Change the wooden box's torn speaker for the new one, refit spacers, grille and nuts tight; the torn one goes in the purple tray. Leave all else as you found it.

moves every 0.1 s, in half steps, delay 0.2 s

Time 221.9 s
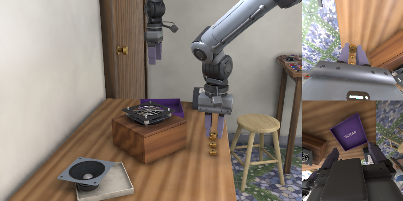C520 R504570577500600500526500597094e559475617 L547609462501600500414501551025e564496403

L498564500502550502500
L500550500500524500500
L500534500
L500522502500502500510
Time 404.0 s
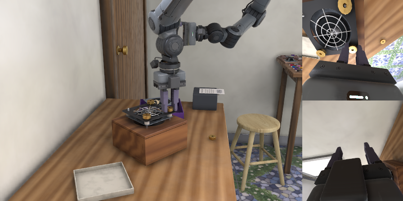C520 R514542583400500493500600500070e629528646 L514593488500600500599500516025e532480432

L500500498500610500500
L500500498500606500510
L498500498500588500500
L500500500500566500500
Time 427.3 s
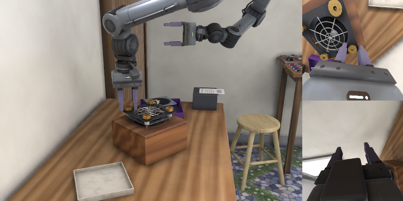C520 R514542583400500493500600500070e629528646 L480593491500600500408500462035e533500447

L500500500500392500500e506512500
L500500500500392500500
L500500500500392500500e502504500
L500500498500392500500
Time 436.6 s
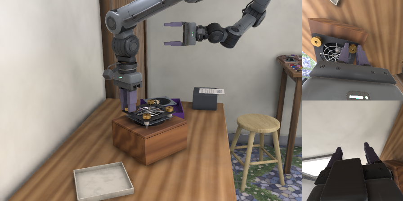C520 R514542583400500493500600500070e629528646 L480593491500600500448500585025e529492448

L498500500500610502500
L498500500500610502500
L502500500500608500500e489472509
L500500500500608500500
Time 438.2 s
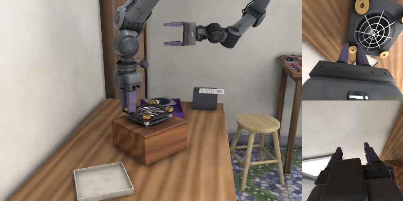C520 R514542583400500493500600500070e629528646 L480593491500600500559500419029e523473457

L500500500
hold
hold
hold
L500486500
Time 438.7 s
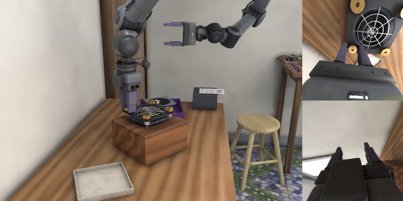C520 R514542583400500493500600500070e629528646 L480593491500600500557500418034e523472457

L502474500500492500500
L512470499500466500500
L526474496500436500500
L532484496500414500500
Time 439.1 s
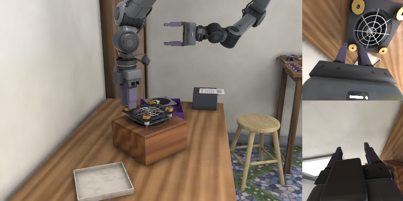C520 R514542584400500493500600500070e629528646 L481589491500600500566500425034e523470454

L530494498500404500500
L528500498500402500500e508512473
L528500498500400500500
L528500498500398500500
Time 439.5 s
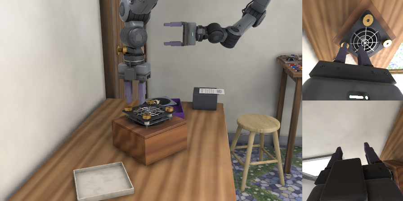C520 R514542583400500493500600500070e629528646 L488586491500600500599500485034e526471445

L528502496500398500500
L528500496500400500500
L528500498500400498500
L526500498500400498500
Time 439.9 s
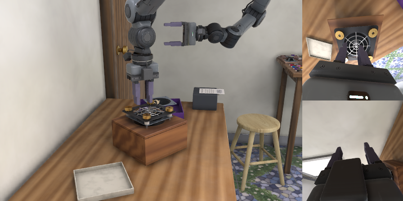C520 R514542583400500493500600500070e628528646 L494586490499600500581500559034e528476439

L528500498500400500500
L528500496500398500500e512516481
L528502498500398500500e512510481
L528500498500400500500
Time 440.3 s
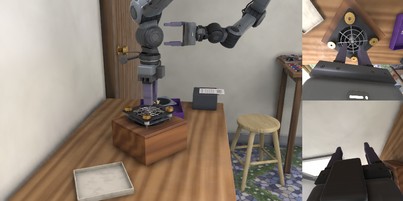C520 R514542583400500493500600500070e628528646 L500586489500600500516500599034e531480434

L528500498500400500500
L528502496500400500500
L528502498500400498500
L530500498500402498500
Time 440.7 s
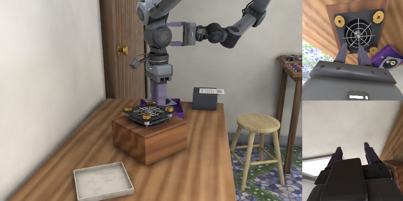C520 R514542583400500493500600500070e629528646 L507586489499600500442500582034e534484429

L530502498500410500500e509510491
L524508496498436500500
L518512497500464500500
L510510499500484500500
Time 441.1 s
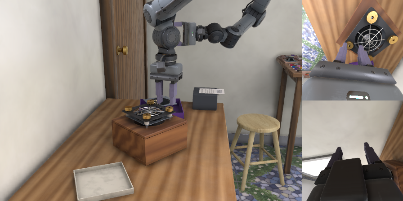C520 R514542583400500493500600500070e629528646 L513587488500600500405500531034e537487427

hold
hold
hold
L502506502
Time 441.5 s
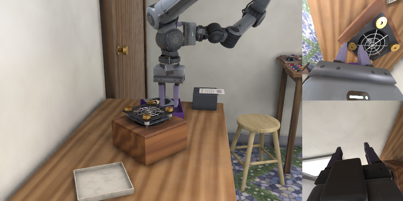C520 R514542584400500493500600500070e629528646 L514588488500600500403500524034e537488426

L502512502
L502518500
L502520500500500500465
L500514500
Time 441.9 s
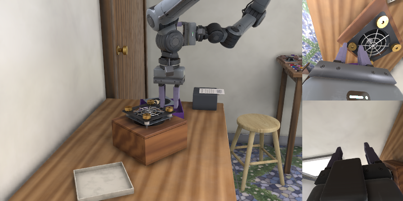C520 R514542584400500493500600500070e629528646 L514591488500600500403500524034e537489427

L498506500
hold
hold
hold
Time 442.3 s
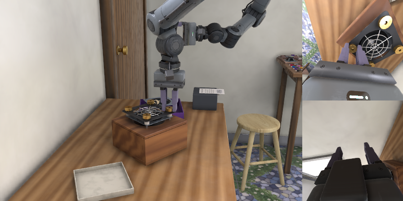C520 R514542583400500493500600500070e629528646 L514593488500600500403500524024e537490428

L500500500500504500500
L500500500500528500500
L500500500500556500500
L500500500500582500500
L500500500500602500500e492482505
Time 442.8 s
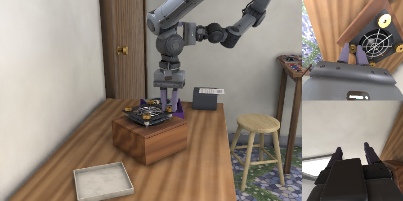C520 R514542583400500493500600500070e628528646 L514593488500600500408500539023e537489428

L500500500500612500500
L500500502500612500500
L500500502500610500500
L500500502502612500500e489480509
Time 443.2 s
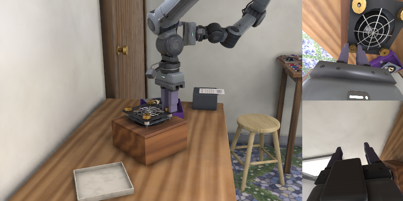C520 R514542583400500493500600500070e628528646 L514593488500600499459500591024e535486429

L500500502502612500500
L500500502500612500500
L500500502500612500500
L500500502500610500500
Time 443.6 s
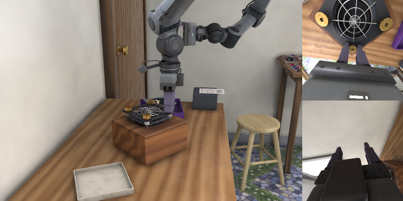C520 R514542583400500493500600500070e628528646 L514593488500600500540500592024e533482431

L502500500500612500500e489476513
L502500500500610500500
L500500500500608498500
L500500500500610498500e498496504
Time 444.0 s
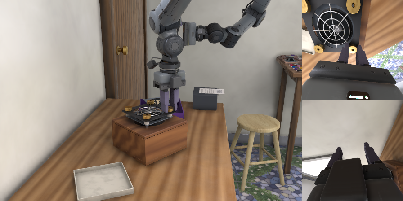C520 R514542584400500493500600500070e629528646 L514593488499600500595501531024e531477433

L500500500500610500500
L500500498500608500510
L500500500500592500500
L500500500500570500500
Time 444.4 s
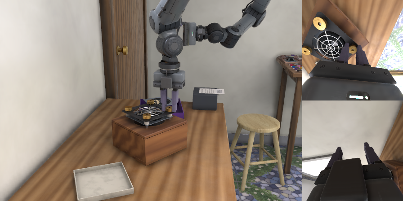C520 R514542583400500493500600500070e629528646 L514593488500600500587500451024e530475434

L500500500500542500500
hold
hold
hold
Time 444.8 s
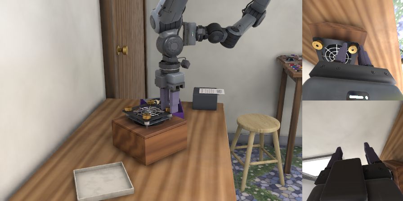C520 R514542583400500493500600500070e629528646 L514593488500600500558500419035e529474436

hold
L500486500
L498472500500494500500
L494472496500462500500
L491478491500428500500
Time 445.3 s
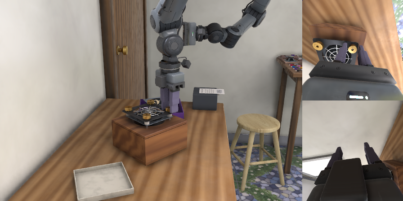C520 R514542584400500493500600500070e629528646 L514591488500600500559500419035e530472435

L491486491500408500500
L489494491500400500500
L489498491500400500500
L490498493500400500500e507508488
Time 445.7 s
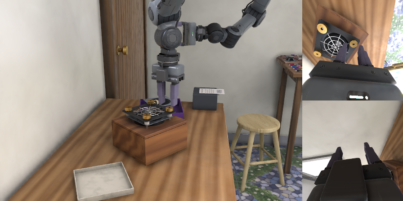C520 R514542583400500493500600500070e629528646 L512587487500600500593500464035e532474430

L491498491500398500500
L489500491500398500500
L490500493500400500500
L490500493500400500500
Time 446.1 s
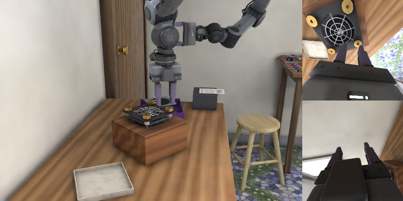C520 R514542583400500493500600500070e628528646 L510586485500600500592500540035e534477428

L489500491500398500500
L491500491498398500500e504510496
L490500493498400500500e502506498
L490500493500400500500e504510496
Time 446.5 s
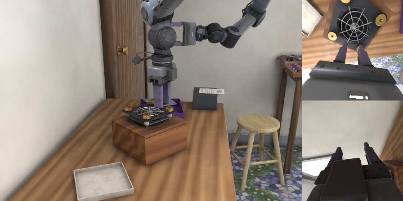C520 R514542583400500493500600500070e628528646 L508586483500600500537500593035e536480426

L491500491500398500500e506514494
L491500491500398500500e506512494
L491500491500400500500
L491500491500398500500
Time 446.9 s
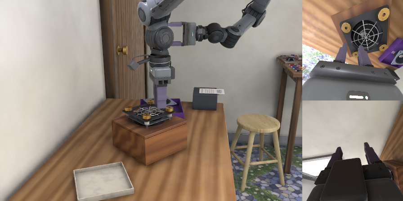C520 R514542583400500493500600500070e629528646 L506586481500600500461500592035e537482425

L491500491500398500500
L490500493500400500500
L490502493498398500500e502508500
L489500491498398500500e502506500
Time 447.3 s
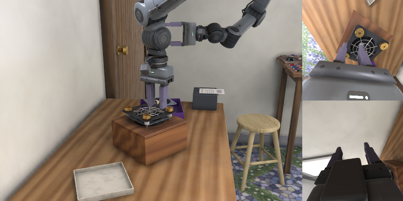C520 R514542583400500493500600500070e629528646 L504586479500600500407500538035e539485423

L489498491500400500500e504510498
L491500491500400500500e506512496
L491502491500398500500e506510496
L490500493500398500500e504510498
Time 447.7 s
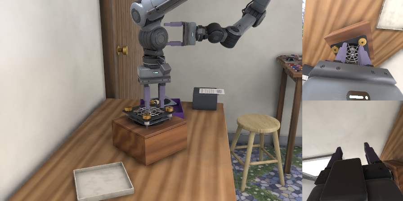C520 R514542583400500493500600500070e629528646 L501586477500600500408500462035e540487423

L490500493500398500500e504510498
L491500491500398500500
L489500491500400500500
L491502491500400500500
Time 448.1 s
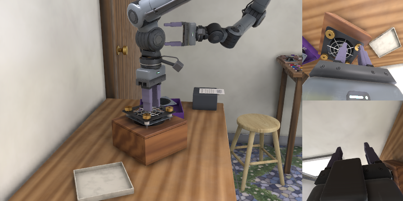C520 R514542583400500493500600500070e629528646 L499586476500600500462500407035e541490422

L489502491500402500500
L489504491500408500500
L491508491500432500500e500504502
L492510493500460500500
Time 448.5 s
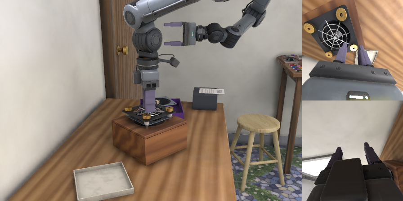C520 R514542583400500493500600500070e629528646 L497587474500600500536500407035e542493422

L494506498500482500500
hold
hold
hold
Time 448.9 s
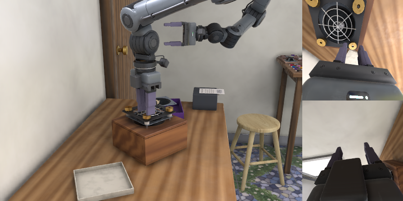C520 R514542583400500493500600500070e629528646 L495588472500600500560500420035e542493423

L502506500
L504514500
L504520500
L502520500500500500465
L500514500
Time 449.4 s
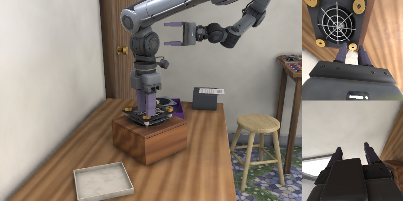C520 R514542583400500493500600500070e629528646 L496590473500600500560500420035e542494423

L498506500
hold
hold
L500500500
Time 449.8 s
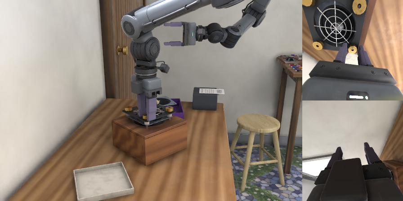C520 R514542583400500493500600500070e628528646 L496593473500600500560500420026e542495424

L500500500500504500500
L500500500500520500500
L500500500500542500500
L500500500500572500500
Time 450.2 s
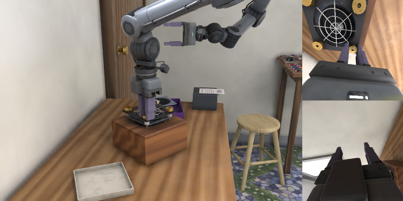C520 R514542583400500493500600500070e629528646 L496593472500600500557500418024e542495424

L500500500500598500500
L500500500500606500500e492482501
L500500500500608500500
L500500500502608500500
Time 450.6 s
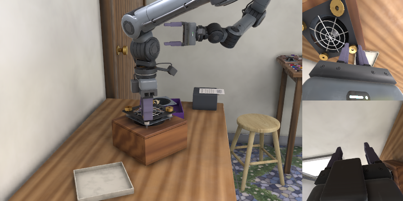C520 R514542583400500493500600500070e628528646 L496593472500600500500500400024e541492424

L500500502502608500500
L500500502500608500500e492482503
L500500502500608500500
L500500502500608500500
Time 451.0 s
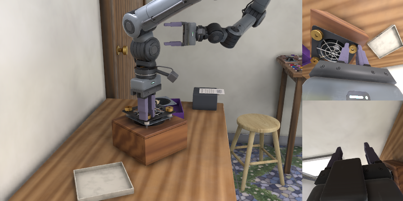C520 R514542583400500493500600500070e629528646 L496593472500600500426500432024e539489424

L500500502500608500500
L500500502500608500500e489482507
L502500502500608500500
L502500502500610500500
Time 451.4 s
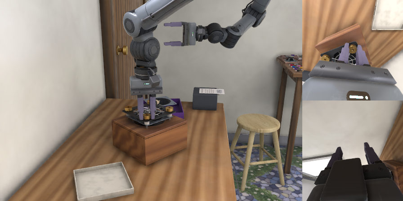C520 R514542583400500493500600500070e629528646 L496593472500600500400500509024e537486425

L502500502500610500500
L502500502502610500500e492478505
L500500500500612500500
L498500498500610500500
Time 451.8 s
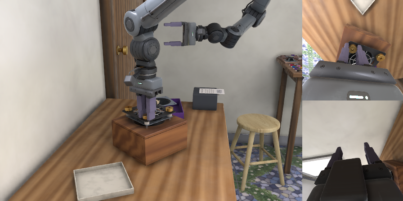C520 R514542584400500493500600500070e629528646 L496593473500600500439500579025e536482427

L500500500500608500500
L500500500500610500500
L500500500500612500500e491476509
L500500500500612500500
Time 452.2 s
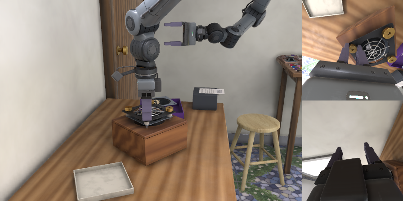C520 R514542583400500493500600500070e629528646 L496593472500600500517500598025e534478428

L500500500500610500500e496490506
L500500500500610500500e504502494
L502500500500612500500
L502500500500612500500e500498500
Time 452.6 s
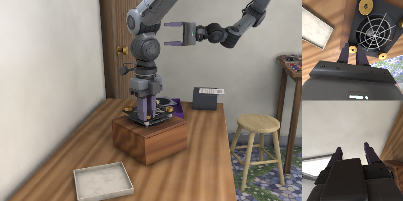C520 R514542583400500493500600500070e628528646 L496593472500600500585500553025e533476430

L500500502500610498500
L502500500500610498500
L502500500502606500510
L500500500500584500500
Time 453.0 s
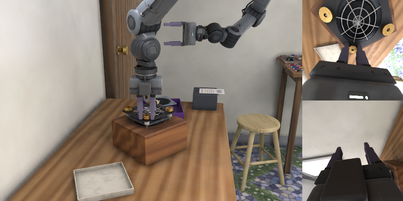C520 R514542584400500493500600500070e629528646 L496593472500600500596500473025e532474431

L500500498500558500500
L500500500500532500500
L500500500
L500500500500502500500
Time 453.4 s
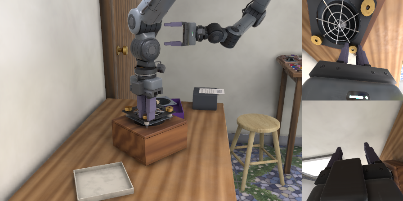C520 R514542584400500493500600500070e629528646 L496593472500600500567500426035e531472432

L500500500
hold
hold
L500486500
L500472502500494500500
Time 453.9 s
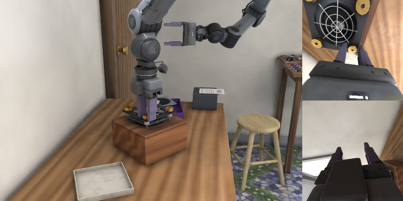C520 R514542583400500493500600500070e629528646 L496593472500600500566500424035e531472432

L501470516500466500500
L502474532500434500500
L505486539500412500500
L503496536500402500500
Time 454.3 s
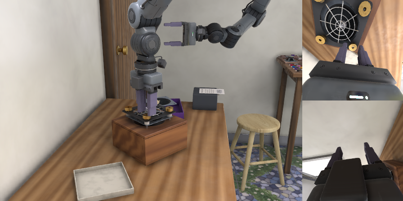C520 R514542583400500493500600500070e628528646 L496588475500600500578500438035e531470431

L503500534500398498500
L501500534500396500500
L501500536500396500500
L503500536500398500500
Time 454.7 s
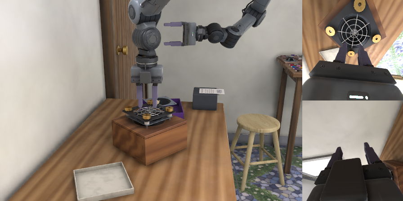C520 R514542583400500493500600500070e629528646 L497586483500600500600500508035e531475434

L503500534500398500500
L503500534500396500500
L503500536500396500500e494520522
L503500536500396500500e494516522
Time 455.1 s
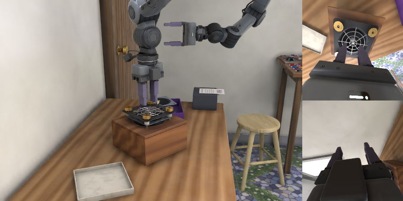C520 R514542583400500493500600500070e628528646 L497586491500600500564500577035e530481437

L501500534500396500500
L501500536500398500500
L503502536500402500500
L503502536500408500500
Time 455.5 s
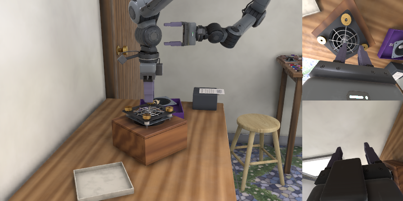C520 R514542583400500493500600500070e629528646 L498586499500600500489500599035e529486442

L502508528500434500500
L502514520500464500500
L501510512500484500500
hold
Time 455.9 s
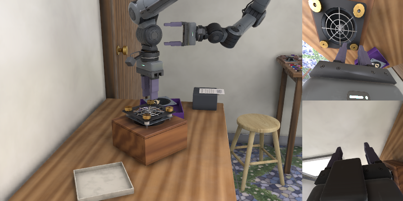C520 R514542584400500493500600500070e629528646 L498588506500600500436500577035e529490447

hold
hold
hold
L500504498
L502512498
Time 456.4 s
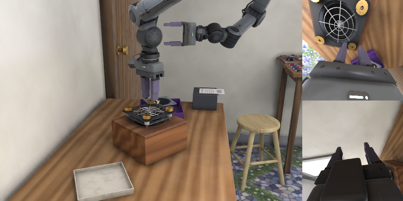C520 R514542583400500493500600500070e629528646 L498589507500600500433500574035e529491447

L502518498
L500520500500500500465
L500514502
L500508502
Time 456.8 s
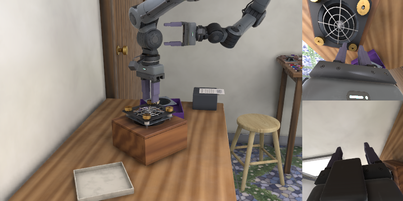C520 R514542583400500493500600500070e629528646 L499591507500600500433500574035e529493448

L500502500
hold
hold
L500502500500502500500
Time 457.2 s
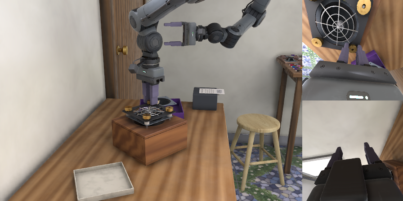C520 R514542584400500493500600500070e629528646 L499593507500600500433500574025e529493448

L500502500500516500500
L500502500500536500500
L500502500500568500500e491480507
L500502500500594500500
